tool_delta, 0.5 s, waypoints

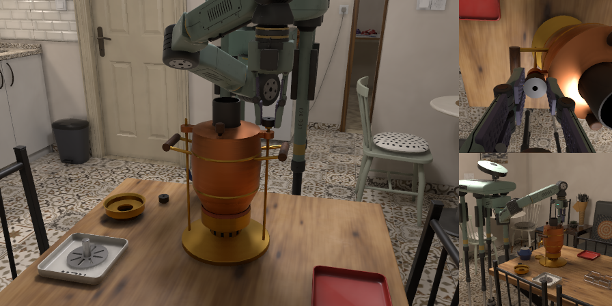R 81 220 796, 0 100 0, -98 0 19, 26. Base. Camera 522, 0 35 94, 100 -1 0

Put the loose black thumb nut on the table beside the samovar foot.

R453489469500500521492 B500500500
